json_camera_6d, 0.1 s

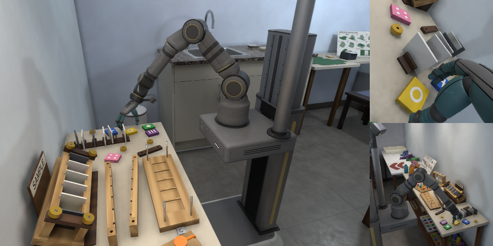R -255 11 1108, -1 89 45, -81 26 -54, 64, tips 13 1 104, 20 78 106, 5 78 105. Base. Camera 540, 1 -90 -44
{"arm": {"position": [-0.255, 0.011, 1.108], "rotation": [0.593, 0.370, -0.715, -0.805, 0.256, -0.535], "gripper": 0.064, "thumb": [0.013, 0.001, 0.104], "index": [0.020, 0.078, 0.106], "middle": [0.005, 0.078, 0.105]}, "base": [0.000, 0.000, 0.000]}

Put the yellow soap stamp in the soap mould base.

{"arm": {"position": [-0.256, 0.027, 1.115], "rotation": [0.593, 0.370, -0.716, -0.805, 0.256, -0.535], "gripper": 0.054, "thumb": [0.013, 0.006, 0.104], "index": [0.020, 0.074, 0.106], "middle": [0.005, 0.073, 0.105]}, "base": [0.000, 0.000, 0.000]}
